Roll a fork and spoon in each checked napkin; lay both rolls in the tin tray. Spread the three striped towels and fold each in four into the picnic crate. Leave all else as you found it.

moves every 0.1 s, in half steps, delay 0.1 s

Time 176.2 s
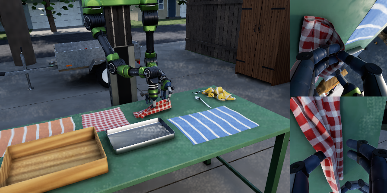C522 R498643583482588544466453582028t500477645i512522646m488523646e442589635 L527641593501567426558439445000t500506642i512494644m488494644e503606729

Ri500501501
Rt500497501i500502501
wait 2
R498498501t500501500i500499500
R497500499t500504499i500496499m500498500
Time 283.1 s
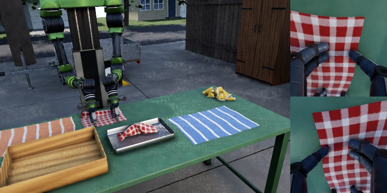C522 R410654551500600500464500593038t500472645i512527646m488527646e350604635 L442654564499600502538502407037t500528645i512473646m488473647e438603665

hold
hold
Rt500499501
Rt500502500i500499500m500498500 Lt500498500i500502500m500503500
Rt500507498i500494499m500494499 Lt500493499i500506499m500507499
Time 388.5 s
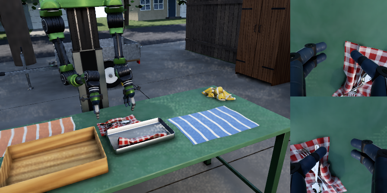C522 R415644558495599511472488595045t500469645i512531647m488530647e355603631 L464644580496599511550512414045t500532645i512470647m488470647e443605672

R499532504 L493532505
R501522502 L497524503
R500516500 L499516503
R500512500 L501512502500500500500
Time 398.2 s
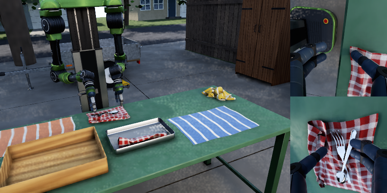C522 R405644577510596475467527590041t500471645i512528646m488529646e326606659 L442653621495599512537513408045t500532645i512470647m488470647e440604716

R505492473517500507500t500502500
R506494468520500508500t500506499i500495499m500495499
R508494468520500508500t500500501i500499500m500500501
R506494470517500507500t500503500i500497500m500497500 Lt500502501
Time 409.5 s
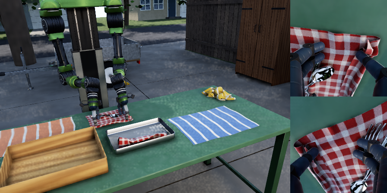C522 R411654557501600500486500599067t500454645i512542646m488535646e350605637 L455654570499600502545502411059t500542645i512465647m488465647e441605671

R500506494t500502500i500498500m500498500 L502504495t500507500i500495500m500495500
R500506494t500501501i500499501m500501501 L503504497t500505500
R500506494t500497501i500504501m500509501 L503504497t500506500i500495500m500495500
R500506494t500501501i500500501m500505501 L503504497
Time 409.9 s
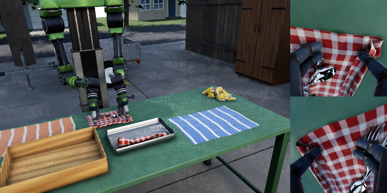C522 R412654556501600500486500599064t500457645i512542646m488536646e350605636 L455654570499600502545502411069t500546645i512461647m488461647e441604670

R500506494t500493500i500507500m500514500 L504504494t500505501i500495500m500496500
R498506494498500501500t500497500i500501500m500508500 L504504494m500497500
R498506494t500488500i500509500m500516499 L504504494t500505500i500496500m500495500
R498506494t500494500i500503500m500509499 L502504495
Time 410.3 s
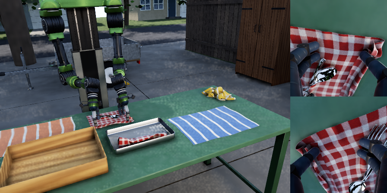C522 R412654554501600500486500599074t500454645i512546646m488543647e351605635 L456654568499600501545502411076t500549646i512456647m488457647e441604669

R498506494t500488499i500510500m500517499 L502504495t500507500i500496500m500495500
R498506494t500494499i500506500m500512499 L502504495t500505500m500497500
R498506494t500490499i500511500m500517498 L503504497t500507500i500495500m500496500
R498506494t500497500i500507500m500511499 L503504497
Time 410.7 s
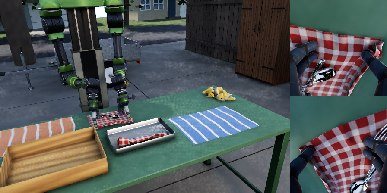C522 R412654553500600500486500599095t500443645i512555646m488555646e352604634 L456654567499600501545502411083t500553645i512452647m488452647e441604668

R498504494t500495500i500509499m500514498 L503504497t500507499i500495499m500495499
R498504494i500506500m500510499 L504504494t500506499
R498504494t500494500i500507500m500511498 Lt500507499i500496500m500495500
R498504494i500504500m500508498 L505502496t500504500i500498500m500498500
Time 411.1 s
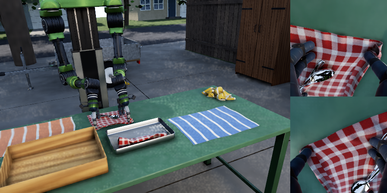C522 R413654552501600500486500599109t500439645i512565646m488565646e352604633 L457654566499600501545502411094t500558645i512447646m488447646e441604667

R498504494t500492500i500504500m500508498 L503502497t500506500i500496500m500496500
R498502494i500502500m500507499 L505502496t500504500i500498500m500498500
R498502494t500492499i500503500m500508499 L504502494t500506500i500495500m500495500
R498502494t500493499m500507499 L504502494t500504500i500497500m500497500
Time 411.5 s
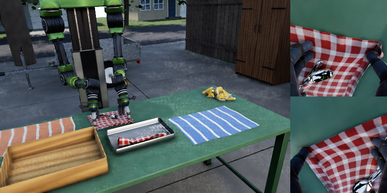C522 R413654551501600499486501599120t500432645i512570646m488569645e352604633 L457654566499600502545502411101t500563645i512444647m488444647e442603666

R498504494t500493499i500502501m500508499 L504502494t500506500i500495500m500495500
R498504494t500494499i500500501 L503502497t500504500i500497500m500497500
R498502494t500498500i500500501m500506499 L503502497t500506499i500495500m500495500
R498502494t500502501i500498501 L503502497t500504499
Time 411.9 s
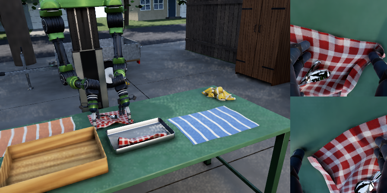C522 R413654549501600500486500599126t500424644i512574646m488576645e353604632 L458654565499600502545502411111t500567645i512439647m488439647e442603665

R500502494t500503501m500502499 L502502495
R500502494t500503501i500496502m500499500 L502502495t500501500
R498500494t500506502i500494502m500495502 L503502497t500500501
Rt500510503i500490503m500491504 Lt500499500
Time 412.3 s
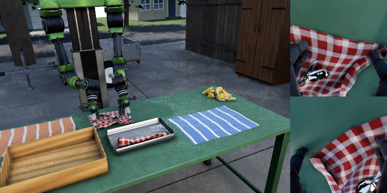C522 R413654548500600500486500599126t500427645i512575646m488577645e354603631 L458654564499600502545502411115t500569645i512436647m488436647e442603664

Rt500511503i500488503m500489504 Lt500499500
Rt500508502i500491503m500491503 Lt500499500
R498504501t500503500i500495501m500494501 Lt500498500
Rt500500499i500498500m500497500
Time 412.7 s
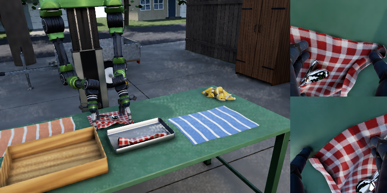C522 R413654548500600500486500599115t500436648i512567648m488570648e354603631 L458654563499600501545502411114t500568645i512436647m488436647e442603664

Rt500498499i500499500m500499500 Lt500498500
Ri500499500m500499500
Rt500498499 Lt500498501
Ri500499500m500499500 Lt500497501
Rt500498499
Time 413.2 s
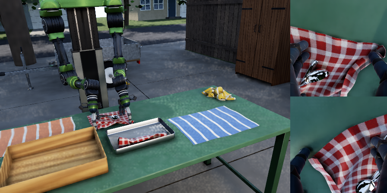C522 R413654548500600500486500599117t500434646i512567647m488569647e354603631 L458654563499600501545502411113t500567645i512436647m488436647e442603664

hold
hold
L499502503
Lt500497501
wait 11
L499502503500500500500
L499504503497500499500
hold
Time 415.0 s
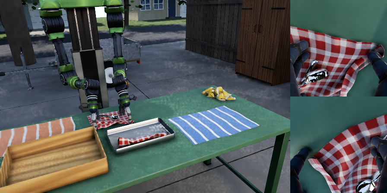C522 R413654548500600500486500599119t500433646i512568647m488570647e354603630 L458654563499600501546501411111t500565646i512436647m488436647e442603664

L499504503497500499500t500501501i500498500m500498500
Lt500502500i500498500
L500504500t500505500i500495500m500496500
L502504499t500506500i500495500m500495500
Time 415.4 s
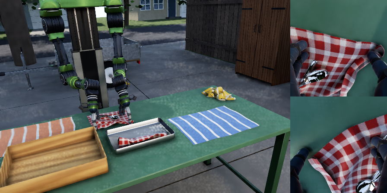C522 R413654548500600500486500599119t500433646i512568647m488570647e354603630 L458654563500600499545500411113t500565646i512434647m488434647e442603665

L503504497t500507499i500494500m500494500
L503502497t500508499i500493500m500493500
L505502496t500509498i500492499m500493499
L503502497t500508498i500494499m500495499
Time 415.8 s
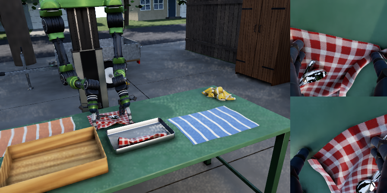C522 R413654548500600500486500599119t500433646i512568647m488570647e354603630 L459654562500600500546500411126t500574646i512427647m488426647e442603664

L503502497
L501502497
L501500497t500499500m500501500
Lt500498501i500502501m500502501
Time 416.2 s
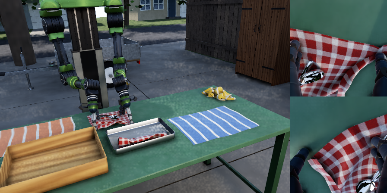C522 R413654548500600500486500599119t500433646i512568647m488570647e354603631 L459654562499600500546500411126t500580644i512422646m488422645e442602663

Lt500498501m500503501
L500500500t500498501i500504501
Lt500497501i500504501m500503501
Lt500497501i500504501m500503501
Lt500497501i500504501m500503501
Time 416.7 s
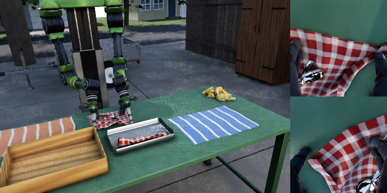C522 R413654548500600500486500599119t500433646i512568647m488570647e354603631 L460654561500600500546500411126t500577645i512424646m488424646e442602663

hold
Lt500498501m500503501
Lt500498501
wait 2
R498498501 L500496500
R498490501 L499488498
R498480501 L501478496
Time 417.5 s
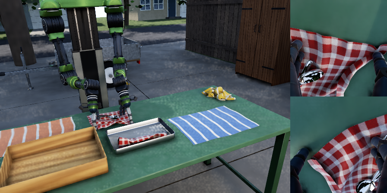C522 R413654548500600500486500599119t500433646i512568647m488570647e354603630 L460654561500600500546500411126t500575646i512426646m488426647e442602663

R498470501 L499470498t500498500
R499464503t500499500i500501500 L500464500t500500499i500499500m500499500
R495462504500498500500i500500499m500499500 L501462504t500497500i500503500m500503500
R492458507500496500500t500499500 L505458509t500499501i500502501m500502501
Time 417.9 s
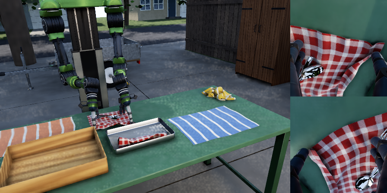C522 R413650548500600500486500599118t500433646i512567647m488569647e354603631 L460650560500600500545500411126t500573646i512427647m488427647e442602662

R486456509500494500500t500504500i500497500m500497500 L512456515t500494502i500506501m500505501
R480454516500490500500t500505500i500495500m500496499 L517454524t500497499i500504499m500503499
R475452519500488500500i500494500m500493499 L521452531t500494499i500507499m500506499
R474454522500486500500t500504500i500495500m500496500 L522454533t500492499i500509499m500509499
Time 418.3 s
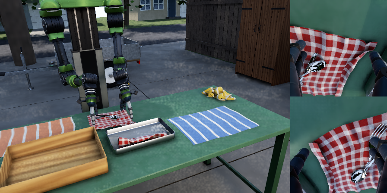C522 R411643549500600500483500599113t500435646i512565647m488565647e353604632 L461643562500600499545500411119t500568647i512433648m488432648e443602663

R477460519501488502500t500504500i500496500m500495500 L521460531t500499500i500501500m500499500
R483474512i500497501m500497501 L514474523t500494501i500504501m500504501
Rt500502500i500498500m500497500 L508486512502500499500t500497500i500503500m500504500
R497496503500498500500t500505501i500496501m500497501 Lt500498499m500503499
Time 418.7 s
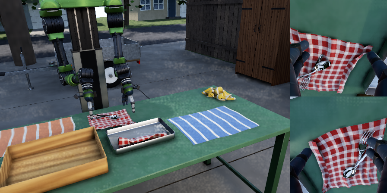C522 R407637552500600500476500597102t500440646i512559647m488559647e350605634 L465636567500600499545499411110t500564646i512438647m488436647e444603666

Rt500501500i500500499m500499500 Lt500498499m500502499
Ri500501500 Li500501500
Lt500491501i500506501m500506501
Lt500498500i500502500m500502500
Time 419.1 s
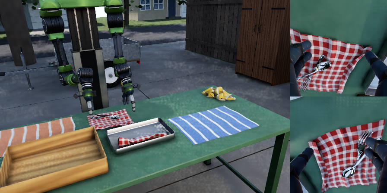C522 R407636552500600500475500597098t500442646i512557647m488558647e350605634 L465636567500600500546500411101t500560646i512442647m488441647e444603665

Lt500501500i500499500m500500499
R499498503 Lt500504499i500497499m500498499
hold
hold
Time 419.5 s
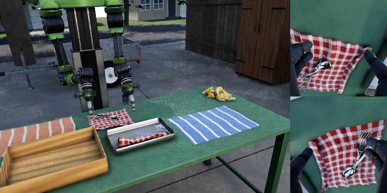C522 R407636552500600500475500597100t500441646i512559647m488558647e350605634 L465636567500600500545500411098t500558646i512443647m488443646e444603665

hold
hold
R508498510500508500500 L507496508t500498500i500502500m500502500
R519498519500516500500t500504500i500497500m500498500 L516494516500498500500t500493501i500505501m500506501
R535498532500528500500t500503500 L533492527500496500500t500492500i500507500m500508500
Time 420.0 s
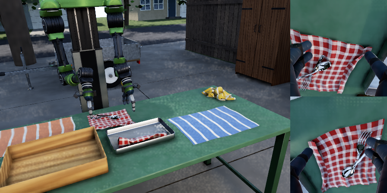C522 R407636553500600500477500597100t500441646i512559647m488558647e350605634 L466636568500600500546500411098t500558645i512443647m488443646e444603665

R547498543500536500500t500510500i500489500m500490500 L542490536500494500500t500488500i500512500m500509500
R550498546500540500500t500511500i500489500m500489500 L547488538500494500500t500489500i500511500m500512500
R549498544500538500500t500511500i500489500m500489500 L546488539500494500500t500488500i500512500m500512500
R544500540500536500500t500511500i500489500m500489500 L540490537500494500500t500489500i500511500m500512500
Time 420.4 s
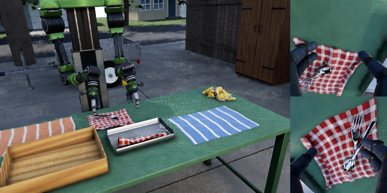C522 R415636559500600500497500600079t500452646i512548647m488548647e353604634 L473634573500600500548500412073t500545646i512455647m488455647e445604668

R538502535500532500500t500512500i500488500m500489500 L535492532500492500500t500497500i500503500m500502500
R532504531500530500500t500512500i500488500m500489500 L531494529500492500500t500492499i500506500m500506500
R531506529500528500500t500512500i500488500m500488500 L528494526500492500500t500493500i500507500m500507500
R528512526500526500500t500505500i500490500m500489500 L526496527499492498500t500498500i500501500m500501500
